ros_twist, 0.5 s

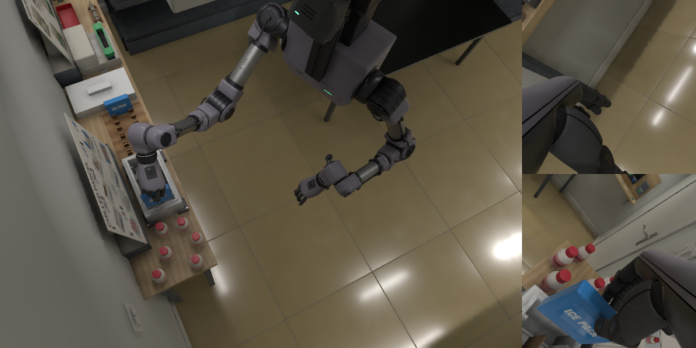R 688 -194 1078, 28 -7 -96, 39 92 5, 17, tips 15 31 124, 22 63 125, 5 63 125, -12 43 56, -28 40 51. L 241 204 872, -22 25 -94, -67 66 33, 96, tips 15 12 123, 26 -105 124, 5 -106 125, -16 -106 122, -40 -102 103. Base. Camera 856 296 2369, -33 -18 -93, -63 77 7

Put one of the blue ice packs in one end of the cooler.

right_twist: {linear: {x: -0.001, y: -0.001, z: -0.034}, angular: {x: -0.01, y: 0.02, z: 0.03}}
right_gripper: {position: 0.002}
right_thumb: {thumb_x: 0.000, thumb_y: 0.000, thumb_z: 0.000}
right_index: {index_x: 0.000, index_y: 0.000, index_z: 0.000}
right_middle: {middle_x: 0.000, middle_y: 0.000, middle_z: 0.000}
right_ring: {ring_x: 0.000, ring_y: 0.000, ring_z: 0.000}
right_little: {little_x: 0.000, little_y: 0.000, little_z: 0.000}
left_twist: {linear: {x: 0.000, y: 0.000, z: 0.000}, angular: {x: 0.00, y: 0.00, z: 0.00}}
left_gripper: {position: 0.096}
left_thumb: {thumb_x: 0.000, thumb_y: 0.000, thumb_z: 0.000}
left_index: {index_x: 0.000, index_y: 0.000, index_z: 0.000}
left_middle: {middle_x: 0.000, middle_y: 0.000, middle_z: 0.000}
left_ring: {ring_x: 0.000, ring_y: 0.000, ring_z: 0.000}
left_little: {little_x: 0.000, little_y: 0.000, little_z: 0.000}
cmd_vel: {linear: {x: 0.000, y: 0.000}, angular: {z: 0.000}}
